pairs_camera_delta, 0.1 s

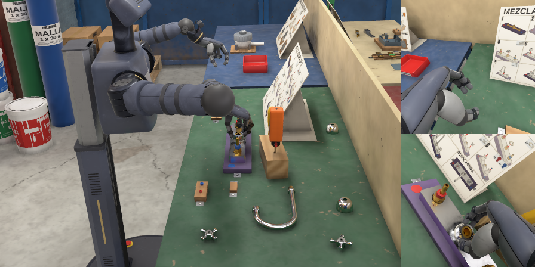R 136 0 1761, 5 90 44, 94 -20 28, 31, tips 15 24 124, 24 69 125, 6 70 125, -10 43 56, -22 42 51. L 89 -318 2181, 30 95 -1, -86 26 -43, 38, tips 15 -21 124, 23 -74 125, 6 -73 126, -10 -41 66, -21 -39 60. Base. Camera 838, -6 -90 -43

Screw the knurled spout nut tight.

R: position x=+1 y=+0 z=+1 rotation rx=+0.7 ry=+23.0 rz=+11.1 grip=-15 thumb thumb_x=+5 thumb_y=+39 thumb_z=-16 index index_x=-3 index_y=-21 index_z=-7 middle middle_x=+0 middle_y=-19 middle_z=-8 ring ring_x=+0 ring_y=+1 ring_z=+0 little little_x=+0 little_y=+0 little_z=+0 | L: position x=+0 y=+0 z=+0 thumb thumb_x=+1 thumb_y=+0 thumb_z=+0 index index_x=+0 index_y=+0 index_z=+0 ring ring_x=+0 ring_y=+0 ring_z=-1 little little_x=+1 little_y=+0 little_z=-1 | base forward=+0 left=+0 turn_left=+0.0
